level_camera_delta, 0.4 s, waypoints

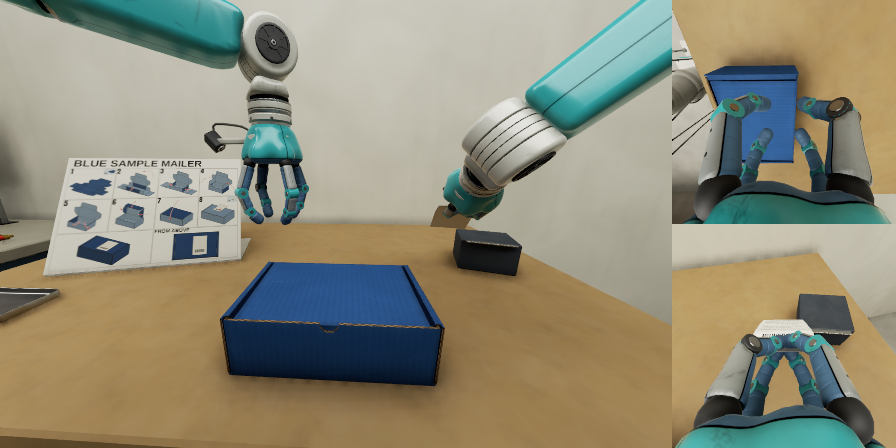R 243 77 437, 26 47 84, 58 62 -53, 0, tips 0 -5 121, 6 0 122, 0 6 122, -6 0 121. L -93 71 344, -1 100 0, -66 -1 75, 43, tips 0 28 123, 28 0 123, 0 -28 123, -28 0 123. Base. Head 0 14. Camera 243, 0 25 97, 100 0 0

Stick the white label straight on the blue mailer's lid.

R413501453503491500500t500519486i471500475m500471475r528500476 L510505496500500500501t500500500i500500500m500500500r500500500 B500500500
